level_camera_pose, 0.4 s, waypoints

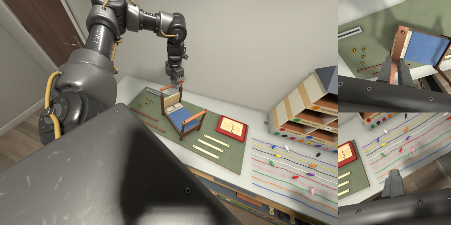R 538 436 -1, 37 82 44, 76 1 -65, 0. L 26 465 562, -1 100 0, 52 1 -85, 15. Base. Head 46 53. Camera 1531, 0 80 60, 100 0 0
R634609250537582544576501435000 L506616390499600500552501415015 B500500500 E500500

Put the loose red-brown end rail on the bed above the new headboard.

L506618390500600500552500415000
